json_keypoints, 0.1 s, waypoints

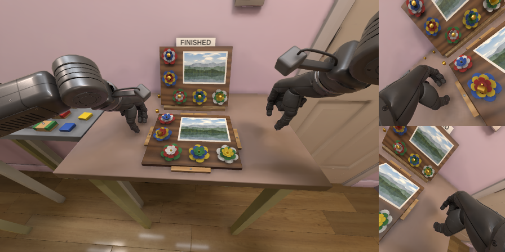R 522 -201 938, 0 0 -100, 100 3 0, 23, tips 15 21 125, 15 73 126, 7 44 74, -10 40 66, -22 39 59. L 565 192 866, 0 0 -100, -100 5 0, 32, tips 15 -23 124, 24 -70 125, 6 -70 125, -10 -40 66, -21 -39 59. Base. Head 3 26. Camera 239 5 1169, 73 5 -68, 5 -100 -2
{"right": {"points": [522.2, -200.6, 1058.4, 500.7, -201.2, 938.4, 543.8, -200.1, 938.4], "thumb": [15.2, 20.6, 124.8], "index": [15.1, 73.5, 125.6], "middle": [6.7, 44.0, 74.0], "ring": [-9.6, 40.4, 65.7], "little": [-21.7, 38.7, 59.2]}, "left": {"points": [564.7, 191.7, 985.8, 538.6, 193.1, 865.9, 590.5, 190.7, 865.8], "thumb": [14.8, -23.3, 124.4], "index": [23.8, -70.4, 125.4], "middle": [6.3, -70.0, 125.1], "ring": [-9.5, -39.8, 65.8], "little": [-21.4, -39.5, 59.2]}, "base": [0.0, 0.0, 0.000], "head": [0.051, 0.449]}

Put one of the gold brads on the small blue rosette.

{"right": {"points": [522.2, -199.8, 1058.3, 501.3, -201.0, 938.3, 543.4, -199.9, 938.4], "thumb": [15.4, 21.1, 124.8], "index": [15.0, 72.7, 125.5], "middle": [6.6, 43.1, 73.1], "ring": [-9.7, 39.8, 65.4], "little": [-21.5, 38.7, 59.2]}, "left": {"points": [564.8, 191.7, 991.7, 538.5, 193.1, 871.7, 590.6, 190.7, 871.6], "thumb": [14.8, -23.0, 123.8], "index": [23.4, -70.7, 125.0], "middle": [6.3, -70.2, 125.2], "little": [-21.4, -39.5, 59.1]}, "base": [0.4, 0.2, -0.001], "head": [0.053, 0.449]}
